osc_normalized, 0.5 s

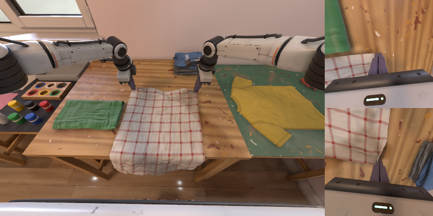R 649 -182 858, 20 0 -98, 98 0 20, 2. L 662 175 863, 29 0 -96, 96 0 29, 2. Base. Camera 147 1 1303, 63 1 -77, 1 -100 0

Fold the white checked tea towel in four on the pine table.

[0.165, -0.031, 0.062, 0.004, -0.258, 0.001, 0.98, 0.093, -0.012, 0.042, -0.001, -0.132, 0.000, 0.93, 0.000, 0.000, 0.000]
